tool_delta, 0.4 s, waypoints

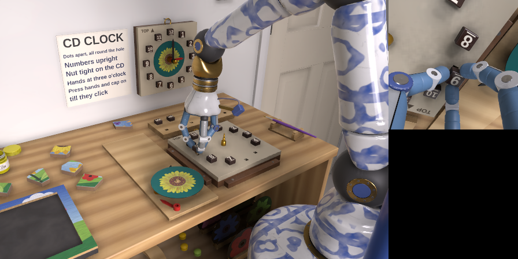R 23 432 748, -7 100 -7, -80 -9 -60, 17, tips 0 -14 145, 17 8 146, -16 7 146. Base. Camera 489, 1 46 89, 100 -3 0

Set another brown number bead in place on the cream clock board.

R500499510500500500485t500500499i494498497m507499498 B500500500
